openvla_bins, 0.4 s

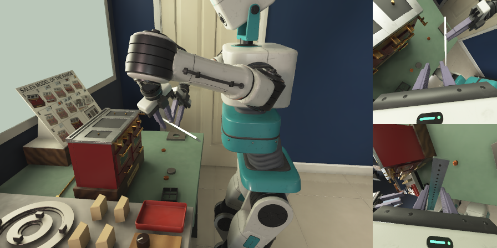R -57 -7 1166, -19 86 -47, 55 49 68, 35. L -78 -10 955, 19 56 81, 60 -72 35, 32. Base. Camera 592, -1 -92 -38

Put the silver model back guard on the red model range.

129 128 128 127 129 129 0 142 131 203 157 142 114 64 128 128 128
